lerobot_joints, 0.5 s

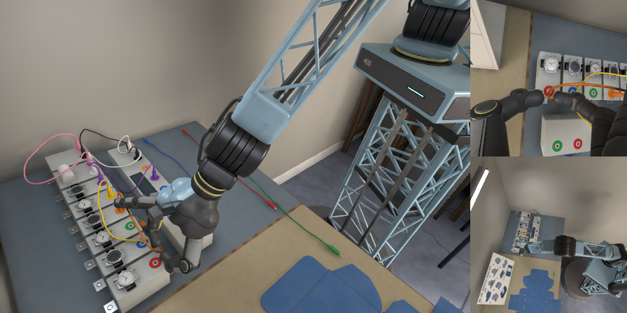R joints -42 58 -19 99 -31 -4 125, 794 332 118, 50 7 -86, 47 -85 21, 13, tips 0 -19 157, 30 125 157, 0 17 160, -30 125 156. Torso joints 694. Base. Camera 756 662 612, -22 -76 -61, -97 21 9
{"j1.pos": -41.9, "j2.pos": 58.1, "j3.pos": -18.8, "j4.pos": 99.0, "j5.pos": -31.0, "j6.pos": -4.0, "j7.pos": 124.9, "grip.pos": 9, "thumb_x.pos": 0.0, "thumb_y.pos": -19.1, "thumb_z.pos": 157.3, "index_x.pos": 30.3, "index_y.pos": 124.7, "index_z.pos": 156.9, "middle_x.pos": 0.0, "middle_y.pos": 17.5, "middle_z.pos": 160.3, "ring_x.pos": -30.3, "ring_y.pos": 124.6, "ring_z.pos": 156.4, "t1.pos": 694.2, "forward.pos": 0.0, "left.pos": 0.0, "turn_left.pos": 0.0}

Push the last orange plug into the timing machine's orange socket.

{"j1.pos": -41.6, "j2.pos": 59.0, "j3.pos": -18.7, "j4.pos": 98.1, "j5.pos": -30.8, "j6.pos": -4.1, "j7.pos": 124.8, "grip.pos": 9, "thumb_x.pos": 0.0, "thumb_y.pos": -19.6, "thumb_z.pos": 157.4, "index_x.pos": 30.3, "index_y.pos": 124.4, "index_z.pos": 157.2, "middle_x.pos": 0.0, "middle_y.pos": 18.0, "middle_z.pos": 159.7, "ring_x.pos": -30.3, "ring_y.pos": 123.9, "ring_z.pos": 157.7, "t1.pos": 694.2, "forward.pos": -0.2, "left.pos": 0.0, "turn_left.pos": 0.0}
